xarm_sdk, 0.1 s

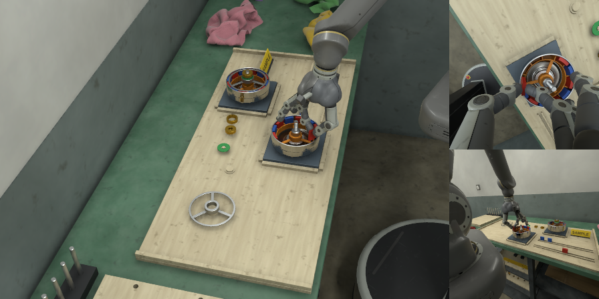R 393 292 127, 7 10 -99, 99 -14 6, 2, tips 0 -15 175, 30 95 177, 0 11 177, -30 96 176. Camera -224 1376 1174, 49 -56 -67, -78 -62 -6
arm.set_servo_cartesian([393.2, 292.3, 126.9, 176.7, -6.0, 82.2])
arm.set_gripper_position(12)
arm.move_thumb(0.0, -14.8, 174.9)
arm.move_index(30.3, 94.7, 176.5)
arm.move_middle(0.0, 10.6, 177.3)
arm.move_ring(-30.3, 95.6, 175.7)

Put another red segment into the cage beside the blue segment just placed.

arm.set_servo_cartesian([393.8, 292.2, 125.9, 176.6, -6.2, 82.6])
arm.set_gripper_position(0)
arm.move_thumb(0.0, 7.5, 163.8)
arm.move_index(30.3, 94.3, 176.7)
arm.move_middle(0.0, -23.5, 157.2)
arm.move_ring(-30.3, 96.1, 175.7)
